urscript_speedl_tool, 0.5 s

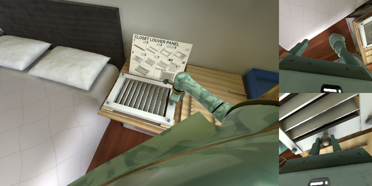R 215 661 380, 1 100 0, 47 0 88, 34. L -537 147 59, 0 100 0, 88 0 47, 110. Base. Head -28 56. Camera 1516, 0 83 56, 100 0 0

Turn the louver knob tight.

speedl(in_tool([-0.003, 0.000, 0.000, 0.00, -0.01, 1.96]), a=5) # right
rq_move(188) # right
speedl(in_tool([0.000, 0.000, 0.000, 0.00, 0.00, 0.00]), a=5) # left
rq_move(0) # left
set_base([0.000, 0.000, 0.000])
set_head([0.00, 0.00])
